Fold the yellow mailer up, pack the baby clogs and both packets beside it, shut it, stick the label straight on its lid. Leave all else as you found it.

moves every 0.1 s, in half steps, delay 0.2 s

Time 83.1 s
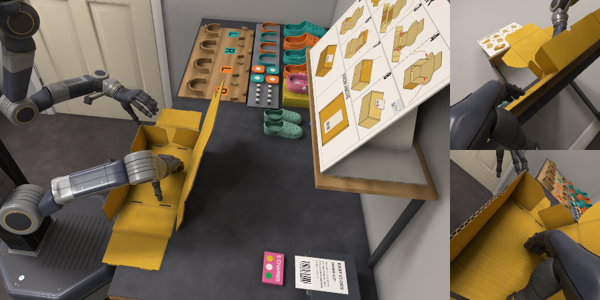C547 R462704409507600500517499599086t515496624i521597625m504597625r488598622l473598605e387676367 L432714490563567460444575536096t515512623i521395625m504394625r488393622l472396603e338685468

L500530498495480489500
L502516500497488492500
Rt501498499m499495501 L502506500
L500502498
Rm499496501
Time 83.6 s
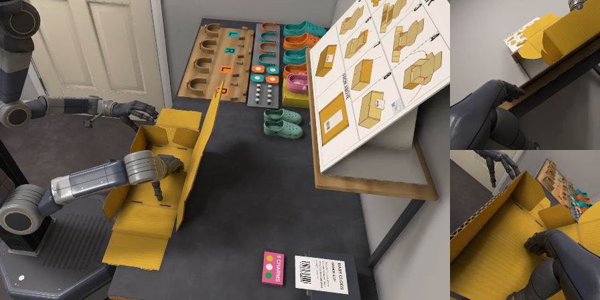C547 R462704409507600500517499599086t515496624i521597625m504597625r488598622l473598605e387676367 L433723490579554472449584518096t515512623i521395625m504394625r488393622l472396603e336683463

Rt501499500
L506500497
L512500497
L524500495
L537498494
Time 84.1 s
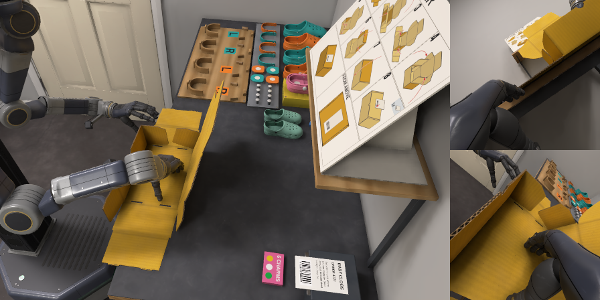C547 R462704409507600500517499599086t515496624i521597625m504597625r488598622l473598605e387676367 L434723490580554473449584518096t515512623i521395625m504394625r488393622l472396603e336683463

L541492493
Rt501499501 L535484492500498500500
Rm500496502 L523472493
L511462495500496500500
L503454494500498500500
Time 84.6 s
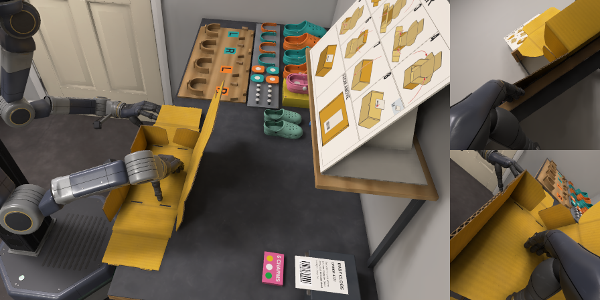C547 R462704409507600499517500599086t515496625i521597625m504597625r488598622l473598605e387676367 L442721489580554473449584517096t515512623i521395625m504394625r488393622l472396603e337684466

L499450494500504502500
Rt501499499 L501444494502510502500t500494502i500505501m500504500r500505500l500504502
L503440490502516502500i500505501
L504438483500524504500t500494501m500504500r500504500l500504502
L506438481500530504500t500496500m500504500r500504500l499501501
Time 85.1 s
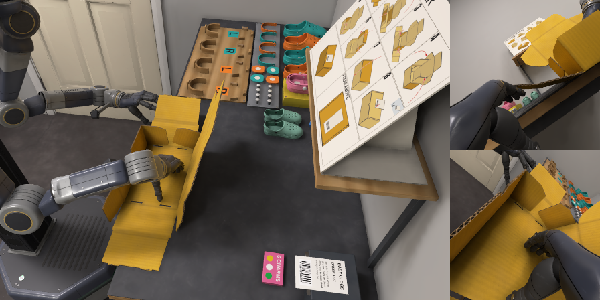C547 R462704409507600499517500599086t515496625i521597625m504597625r488598622l473598605e387676367 L443707487578555471448583520096t515509624i521400626m504397626r488396622l473400604e334683464

L509438475502536504500t500495500i500504499m500504500r500510500l499503502
L511440471505538505500i500500499m500504500r500504500l500503501
L514446464505540505500t500496500i500491498m500504500r500504500
Rt500499500m499496502 L515450458505542505500t500496500m500504500r500503500
L518456451507544505500m500504500r500504500l499499500
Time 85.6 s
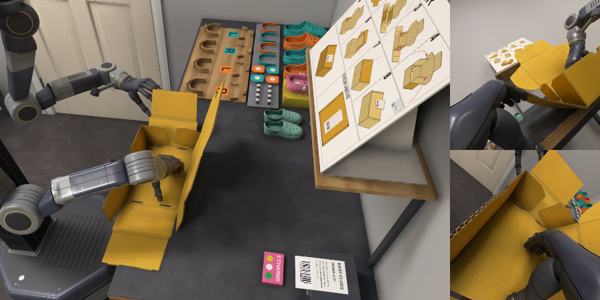C547 R462704409507600500517499599086t515496624i521597625m504597625r488598622l473598605e387676367 L445691480563560450454580537081t515502625i521407627m504404626r488404622l473408608e340687473

L522464447507542505500t500497499m500504499r500504500
L526472445507540505500t500498500i500503501m500500499r500501500l499497499
L527478442506540503500t500486500i500511502m500503500r500501500l500499500
L525484441508538503500t501476499i500516502m500506500r500502500l500501500
Rm499497502 L521492439511536505500t502467496i500519501m500510500
